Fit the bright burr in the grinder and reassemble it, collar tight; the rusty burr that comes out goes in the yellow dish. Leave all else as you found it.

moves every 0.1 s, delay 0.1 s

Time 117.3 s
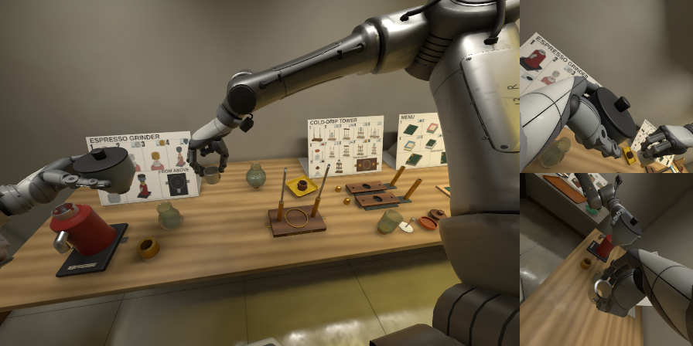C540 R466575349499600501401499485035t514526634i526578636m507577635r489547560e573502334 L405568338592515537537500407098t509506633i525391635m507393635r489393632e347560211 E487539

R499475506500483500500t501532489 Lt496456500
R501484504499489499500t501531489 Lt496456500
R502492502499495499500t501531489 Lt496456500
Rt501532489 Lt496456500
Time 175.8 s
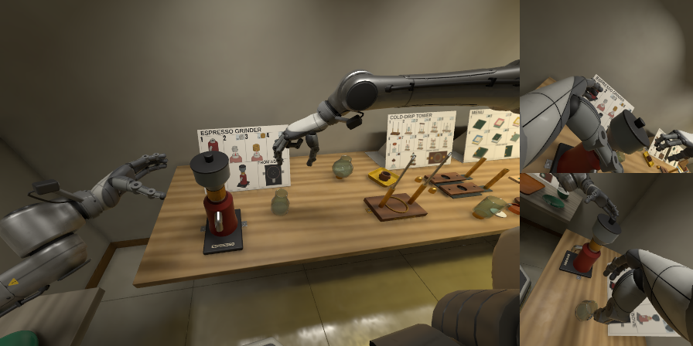C540 R527577359500600500402500519071t511507634i526594636m507595635r489544571e625516309 L435574340592514536537499407104t507527625i525371624m507371625r488371621e353591228 E487539

L489495494e496488490
Le499496497
hold
hold
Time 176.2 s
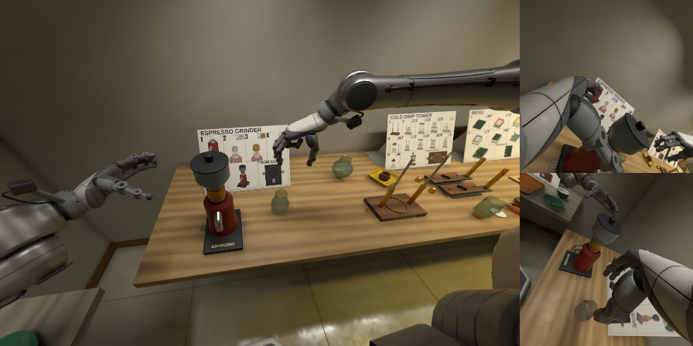C540 R527577359500600500402500519071t511507634i526594636m507595635r489544571e625516309 L431572339592514536537499407104t507527625i525371624m507371625r488371621e350585222 E487539

L500500499
hold
hold
hold
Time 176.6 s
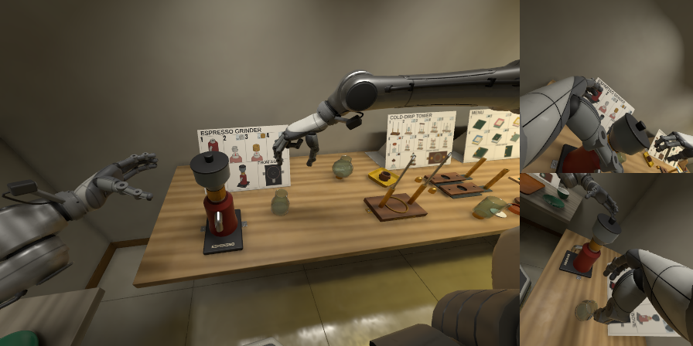C540 R527577359500600500402500519071t511507634i526594636m507595635r489544571e625516309 L431572339592514536537499407104t507527625i525371624m507371625r488371621e351585222 E487539

hold
hold
hold
hold
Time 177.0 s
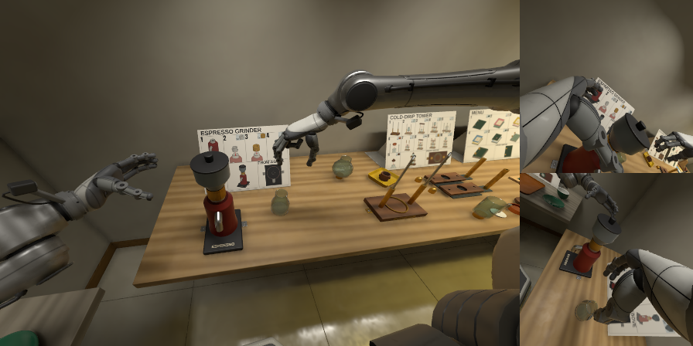C540 R527577359500600500402500519071t511507634i526594636m507595635r489544571e625516309 L431572339592514536537499407104t507527625i525371624m507371625r488371621e351585222 E487539

done
